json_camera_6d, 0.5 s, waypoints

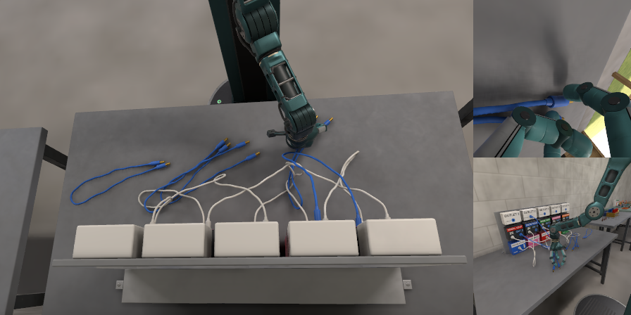R 239 -102 1099, 44 -25 86, 37 -83 -42, 34, tips 0 29 106, 20 12 153, -20 12 152. Base. Camera 1799, -11 -32 -94
{"arm": {"position": [0.239, -0.102, 1.099], "rotation": [-0.822, -0.500, 0.270, 0.365, -0.829, -0.424], "gripper": 0.034, "thumb": [0.000, 0.029, 0.106], "index": [0.020, 0.012, 0.153], "middle": [-0.020, 0.012, 0.152]}, "base": [0.000, 0.000, 0.000]}

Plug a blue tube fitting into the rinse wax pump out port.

{"arm": {"position": [0.240, -0.101, 1.102], "rotation": [-0.822, -0.501, 0.271, 0.367, -0.830, -0.421], "gripper": 0.024, "thumb": [0.000, 0.029, 0.106], "index": [0.011, 0.007, 0.153], "middle": [-0.011, 0.007, 0.152]}, "base": [0.000, 0.000, 0.000]}
